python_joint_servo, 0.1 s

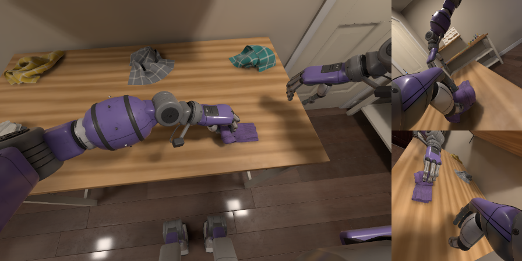R joints 120 82 -118 95 124 -43 -63, 441 -371 882, -1 0 -100, 58 82 0, 29, tips 15 25 124, 21 69 125, 4 69 125, -12 70 121. L joints 71 27 -79 103 74 -31 -28, 374 -130 835, 2 -39 -92, -5 92 -39, 13, tips 15 -32 124, 21 -60 125, 4 -60 125, -13 -54 122. Torso joints 438. Base. Head -6 63. Camera 146 -6 1301, 45 -4 -89, -10 -100 0
right.servo_j([2.093, 1.435, -2.068, 1.667, 2.166, -0.749, -1.096])
right.gripper.move(0.029)
right.move_thumb(0.015, 0.025, 0.124)
right.move_index(0.021, 0.069, 0.125)
right.move_middle(0.004, 0.069, 0.125)
right.move_ring(-0.012, 0.070, 0.121)
left.servo_j([1.235, 0.478, -1.385, 1.804, 1.284, -0.539, -0.490])
left.gripper.move(0.013)
left.move_thumb(0.015, -0.032, 0.124)
left.move_index(0.021, -0.060, 0.125)
left.move_middle(0.004, -0.060, 0.125)
left.move_ring(-0.013, -0.054, 0.122)
torso.move(0.438)
base.move(0.000, 0.000, 0.000)
head.move(-0.098, 1.100)

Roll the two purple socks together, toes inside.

right.servo_j([2.092, 1.435, -2.068, 1.666, 2.168, -0.749, -1.098])
right.move_middle(0.004, 0.070, 0.125)
left.servo_j([1.308, 0.423, -1.398, 1.820, 1.164, -0.701, -0.313])
left.gripper.move(0.010)
left.move_thumb(0.015, -0.034, 0.124)
left.move_index(0.021, -0.058, 0.125)
head.move(-0.098, 1.098)
